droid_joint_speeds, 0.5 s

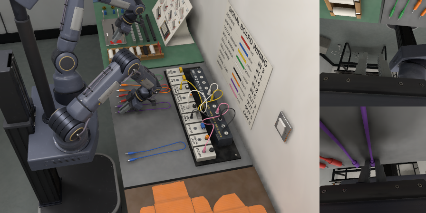R joints -35 73 -12 83 20 74 24, 304 66 16, -71 4 -71, -5 -100 0, 10. L joints 13 22 -10 92 -25 93 -12, 320 404 217, -56 0 -83, 1 -100 0, 22. Torso joints 522. Base. Camera 213 -1123 1328, 16 66 -73, 98 -21 3

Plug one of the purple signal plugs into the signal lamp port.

[-0.15, -0.36, -0.11, 0.21, -0.11, -0.14, 0.07, 1.00, 0.00, 0.00, 0.00, 0.00, 0.00, 0.00, 0.00, 0.80, 0.000, 0.000, 0.000, 0.000]
